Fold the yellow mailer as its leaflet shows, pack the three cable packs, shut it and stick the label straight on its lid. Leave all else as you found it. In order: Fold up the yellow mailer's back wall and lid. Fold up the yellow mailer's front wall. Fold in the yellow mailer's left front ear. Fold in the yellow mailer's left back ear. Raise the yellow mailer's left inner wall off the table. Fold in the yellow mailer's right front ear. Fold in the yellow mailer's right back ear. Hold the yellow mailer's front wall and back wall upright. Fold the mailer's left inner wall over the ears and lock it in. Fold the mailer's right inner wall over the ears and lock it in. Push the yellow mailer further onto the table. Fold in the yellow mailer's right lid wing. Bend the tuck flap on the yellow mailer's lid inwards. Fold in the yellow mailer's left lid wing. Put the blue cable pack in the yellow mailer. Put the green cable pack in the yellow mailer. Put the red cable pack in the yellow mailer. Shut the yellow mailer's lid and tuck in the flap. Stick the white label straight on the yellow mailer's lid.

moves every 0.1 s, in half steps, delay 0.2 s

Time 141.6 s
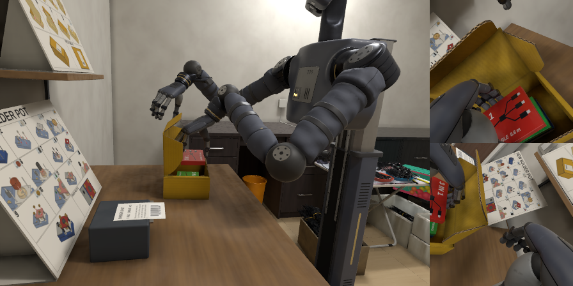C513 R460535512476597499454488412081t515499625i521594626m504595625r487595622l473594607e524530588 L487559473500600500600500508071t515495624i521410625m504409626r488410622l473414610e547545410

Rt500507500i500494500m500492500r500492500l500494502 L490524500e503500495
Rt500510500i500490500m500489500r500490500 L482548500e509506494
Rt500507500i500495500m500499500r500496500 L485556499e516512496
Rm499500500r500496500l499500500 L492552500
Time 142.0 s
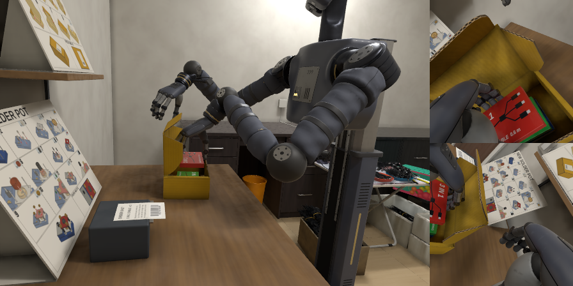C513 R460535512476597499454488412079t515500625i521593626m504594625r487594622l473592608e524530588 L487561473500600500600500508071t515495624i521410625m504409626r488410622l473414610e547545409

Ri501499500m500497500l499502499 L498542500
Ri501500500m500498500l499502499 L500530500
Rt500505500i500498500m500498500 L500516498
Rt500501500m500498500
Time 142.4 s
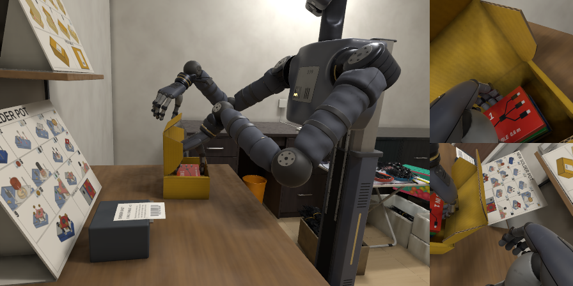C513 R460535512476597499454488412065t515507625i521587626m504587625r487585622l473585610e524530588 L484573473500600500600500508071t515495624i521410625m504409626r488410622l473413610e551548409

Ri500500499m500499500
Rt500505500i500497500m500497500
Rt500499500i500501500m500499500 Li499504500m501503499
Rt500504500i500498500m500498500
Rt500498500i500499500m500500499
R501498498i500499500m500500499
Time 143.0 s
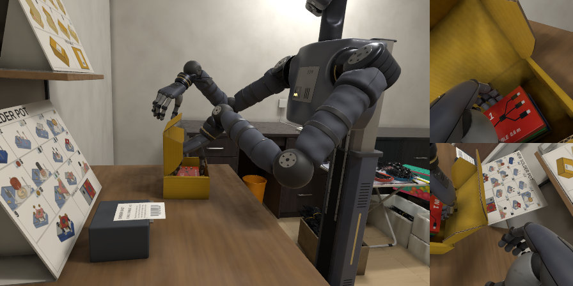C513 R460535512476597499454488412059t515510625i521585626m504584625r487585622l473584611e524530588 L484575473500600500600500508071t515495624i521410625m504410625r488410622l473413610e552548409

Rm500501500
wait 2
Lt500496500i500502500m500501500r500501500l500499500
Lt500501500i500501500m500501500r500501500l500499500
Lt500501500i500498500m500498500r500498500l500499500
Lt500502500i500497500m500497500r500497500l500498499
Lt500503500i500495500m500495500r500495500l500496499
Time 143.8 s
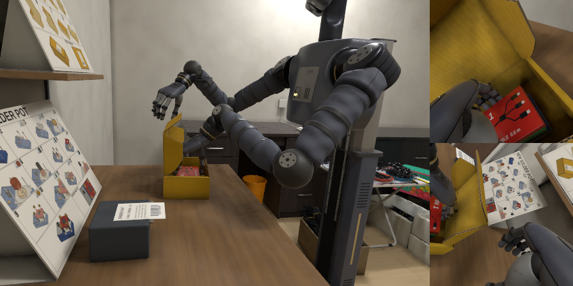C513 R460535512476597499454488412060t515509625i521584626m504585625r487585622l473584611e524530588 L484575473500600500600500508072t516496624i521409625m504409625r488410622l473413610e552548409

Lt500504500i500496500
Li500498500m500499500l500496499
Ll500496498
Li500501500
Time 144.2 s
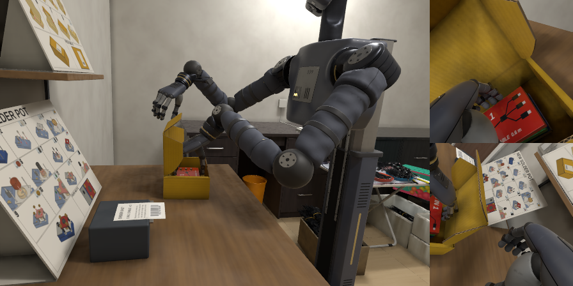C513 R460535512476597499454488412060t515509625i521584626m504585625r487585622l473584611e524530588 L484575473500600500600500508078t515499624i521405625m504406625r487406622l473410609e552548409

Ll499497499
L502480501
L506442501
R500500502 L519422495500504500500l500498499
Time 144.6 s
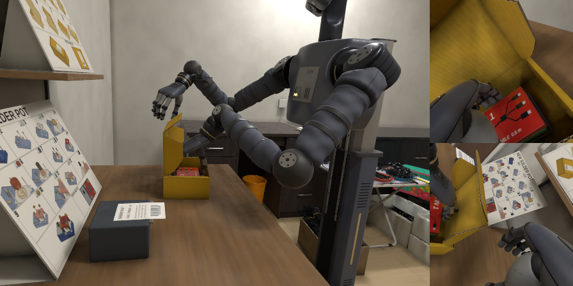C513 R460535512476597499454488412060t515509625i521584626m504585625r487585622l473584611e524530588 L484575473500600500600500508081t515501624i521405625m504405625r487405622l473408608e552548409

R500498502502502500500 L538430487500508502500
R500498500 L555450471499514502500e512490454
L563470455499522504500e533492429
L560480441501528506500
